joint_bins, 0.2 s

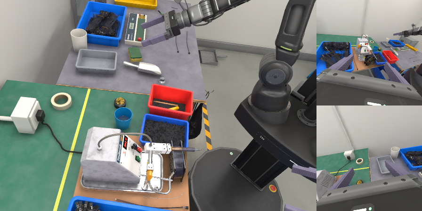R joints 66 -14 -12 130 102 28 48, 278 -673 1065, 64 -58 -50, -65 -76 3, 110. L joints -11 2 -22 132 61 58 52, 430 56 1083, 25 -89 -39, -96 -27 2, 110. Torso joints 563. Camera 897 -75 1618, -53 -39 -75, -71 69 15

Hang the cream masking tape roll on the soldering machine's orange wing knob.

121 158 134 104 148 121 118 255 128 128 128 128 128 128 128 255 128
